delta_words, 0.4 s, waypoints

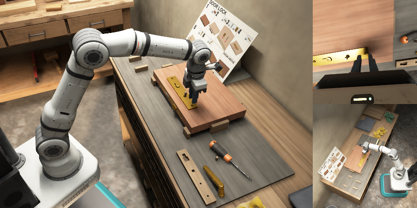R 149 753 799, 1 100 1, 30 1 -95, 20. Camera 886, 0 70 71, 100 0 0

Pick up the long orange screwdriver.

R right 0 ccw 54 open 1
